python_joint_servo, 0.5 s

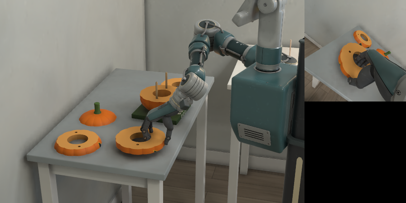R joints 102 14 -102 132 50 -76 101, 364 138 39, 4 9 -100, 88 46 7, 43, tips 16 16 124, 21 76 125, 5 71 125, -12 76 122, -28 71 109. Torso joints 520. Base. Camera -503 1350 841, 54 -74 -41, -81 -58 -2
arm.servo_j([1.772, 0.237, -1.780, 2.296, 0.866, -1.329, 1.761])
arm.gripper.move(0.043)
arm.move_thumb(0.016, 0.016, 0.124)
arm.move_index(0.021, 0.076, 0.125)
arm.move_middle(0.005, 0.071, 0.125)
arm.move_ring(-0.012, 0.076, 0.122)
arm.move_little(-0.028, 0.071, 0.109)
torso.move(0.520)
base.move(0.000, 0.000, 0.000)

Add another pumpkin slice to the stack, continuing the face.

arm.servo_j([1.964, 0.484, -1.606, 2.340, 1.196, -1.325, 1.568])
arm.gripper.move(0.028)
arm.move_thumb(0.017, 0.048, 0.116)
arm.move_index(0.021, 0.059, 0.122)
arm.move_middle(0.004, 0.060, 0.122)
arm.move_ring(-0.012, 0.072, 0.121)
arm.move_little(-0.028, 0.070, 0.109)
torso.move(0.521)
